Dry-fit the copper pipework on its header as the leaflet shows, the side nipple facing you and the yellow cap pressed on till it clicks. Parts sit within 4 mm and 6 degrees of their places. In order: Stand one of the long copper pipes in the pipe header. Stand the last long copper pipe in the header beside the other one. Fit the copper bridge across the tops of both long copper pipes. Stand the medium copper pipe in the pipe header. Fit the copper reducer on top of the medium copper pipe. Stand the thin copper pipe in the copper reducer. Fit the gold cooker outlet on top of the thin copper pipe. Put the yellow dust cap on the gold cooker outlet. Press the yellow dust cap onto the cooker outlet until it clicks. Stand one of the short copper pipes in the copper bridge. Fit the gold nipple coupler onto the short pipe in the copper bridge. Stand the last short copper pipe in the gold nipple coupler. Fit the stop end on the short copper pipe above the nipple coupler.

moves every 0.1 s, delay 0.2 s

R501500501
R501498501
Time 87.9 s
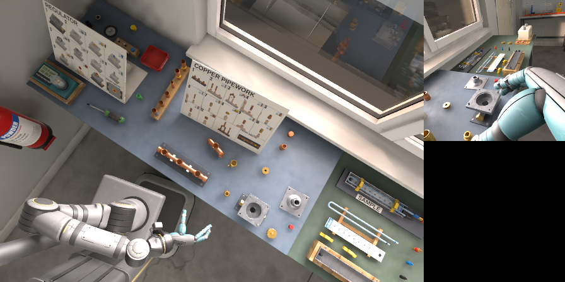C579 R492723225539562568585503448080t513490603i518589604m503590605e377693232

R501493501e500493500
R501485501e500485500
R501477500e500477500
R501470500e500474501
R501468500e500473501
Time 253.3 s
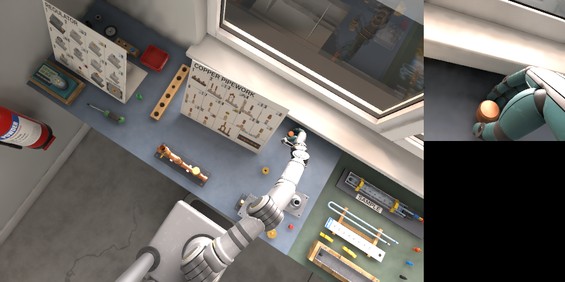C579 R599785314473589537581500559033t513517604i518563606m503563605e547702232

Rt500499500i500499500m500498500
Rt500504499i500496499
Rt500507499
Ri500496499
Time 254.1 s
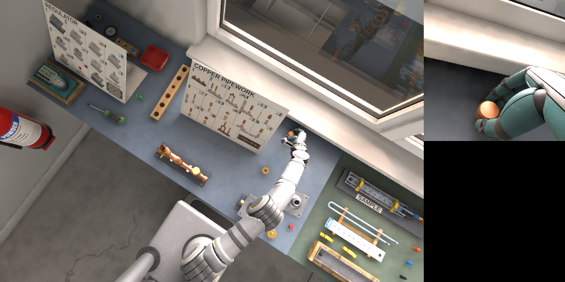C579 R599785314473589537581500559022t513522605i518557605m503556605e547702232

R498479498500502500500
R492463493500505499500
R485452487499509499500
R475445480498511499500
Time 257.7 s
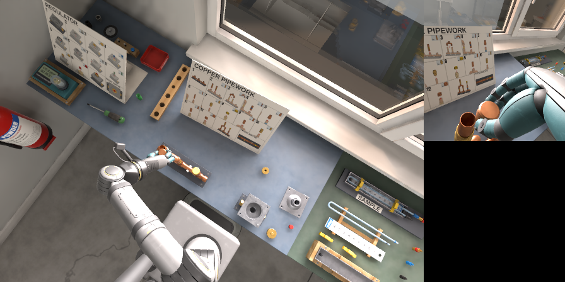C579 R464709281500589545600500500022t513522604i517557605m503556605e491645204

hold
R501500501
R501500504
R500500506
R500500507
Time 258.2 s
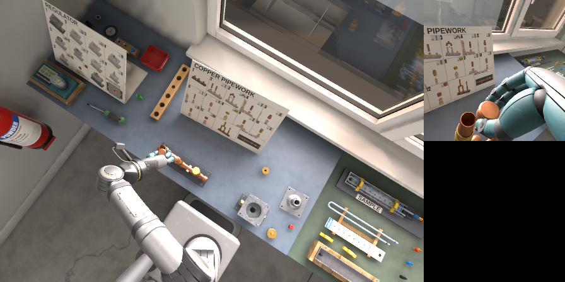C579 R464709281500589545600500500022t513522604i517557605m503556605e491645205

R500500507
R500500506499500500500
R500500506
R500501506
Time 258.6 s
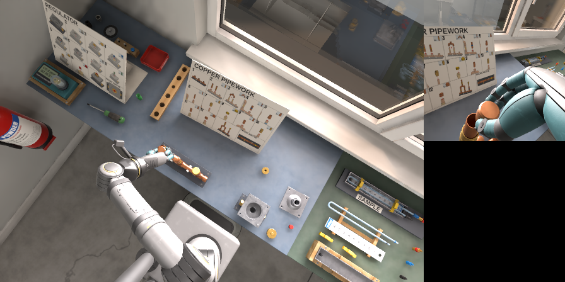C579 R463709283500589545600500500022t513522604i517557605m503556605e491645207

R500502507
R500502506
R500503505
R500505503
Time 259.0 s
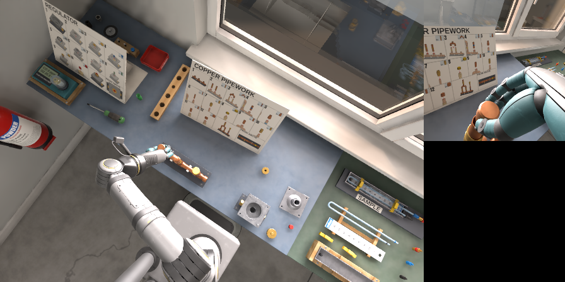C579 R463710285500590544600500500022t513522604i517557605m503556605e491646210

R501506501
R501506500t499506499i500496499
R501507500
R501507500
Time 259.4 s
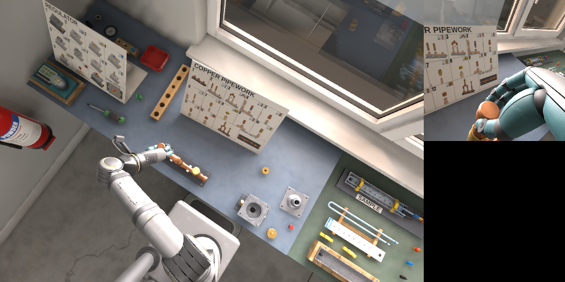C579 R462711286500589545600500500022t513522604i517557605m503556605e490647212

R501507500
R502506500
R502506500
R502506500
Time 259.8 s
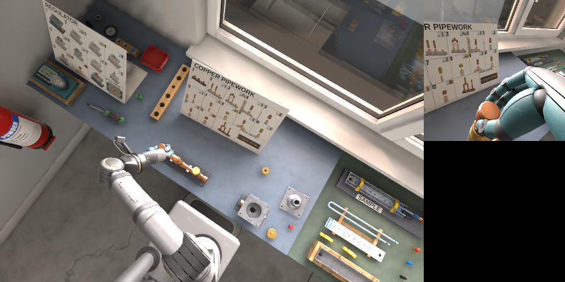C579 R462714286500590545600500500022t512522604i518556605m503556605e490647213

R501507500
R501507500
R501505500t502506499
hold
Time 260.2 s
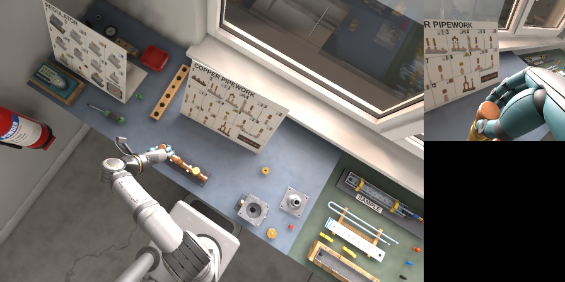C579 R462716286500589545600500500022t512522604i518556605m503556605e490647213

hold
R502501500t500505499i500497499m500499500
Rt500501500i500499500
Rt500499500i500501500m500501500
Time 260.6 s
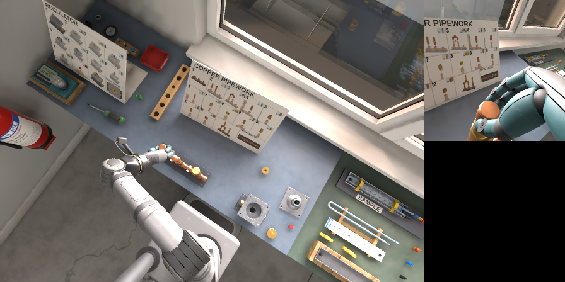C579 R462717286500589545600500500022t513522604i518556605m503556605e490648214

Rt500499500i500501500m500502500
R501500500t500498500i500502500m500503500
Rt500497500i500503500m500503500
Rt500495500i500505500m500505500
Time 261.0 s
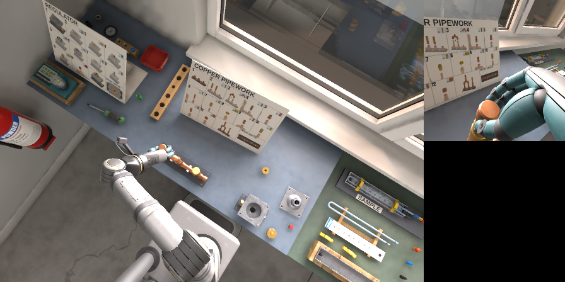C579 R462717286500590545600500500025t513520605i518558605m503558605e490648214

hold
Rt500498500
hold
R501498499t500498500i500502500m500502500
R502491497t500493500i500507500m500507500
R502482493t500488500i500512500m500512500
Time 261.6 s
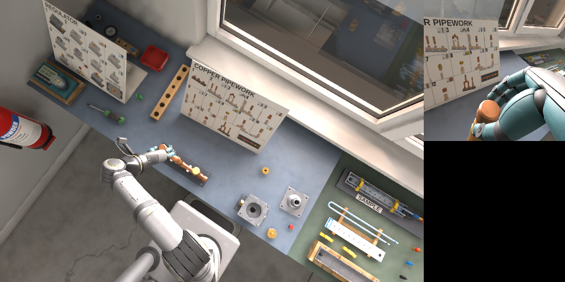C579 R462717286500590545600500500034t513516605i518563605m503563605e490648214

R504474481
R507470468t500493500
R510471455
R512474447
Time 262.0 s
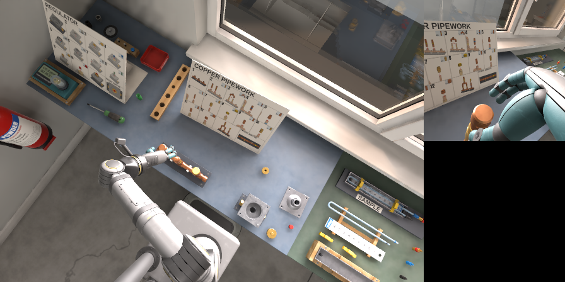C579 R463713284500590545600500500055t513506605i518573606m503573605e491646210

R513478444
R513481445
R511485453
R509489464
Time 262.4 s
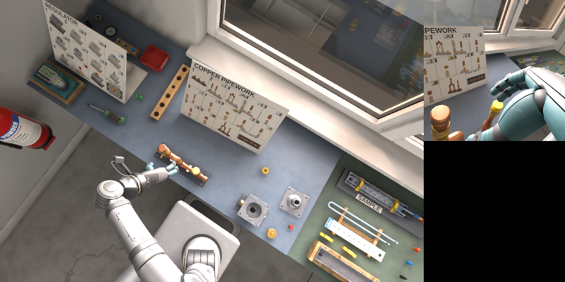C579 R466704268500589545600500500060t513503605i518575605m503575605e490643188

R506494479
hold
hold
hold
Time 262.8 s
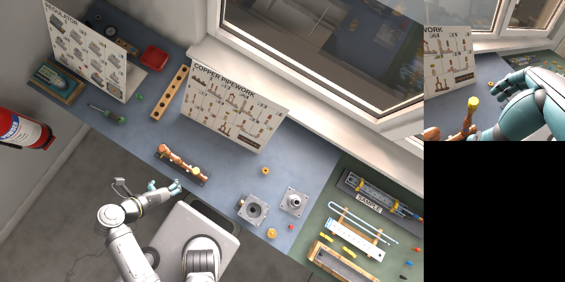C579 R468700255500589545600500500060t513503605i518575605m503575605e491646172

hold
hold
R502500500
hold
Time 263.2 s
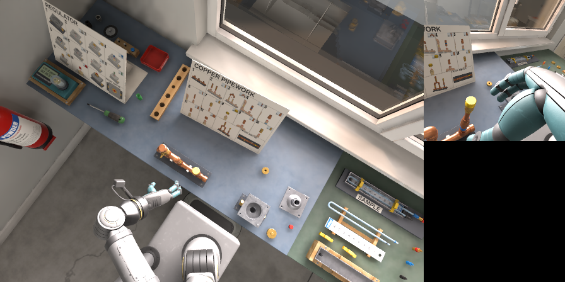C579 R468700254500589545600500500060t513503605i518575605m503575605e491646171

hold
hold
hold
hold
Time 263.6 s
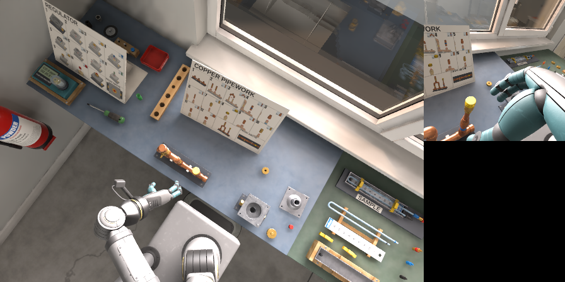C579 R468700254500590545600500500060t513503605i518575605m503575605e491646171

done
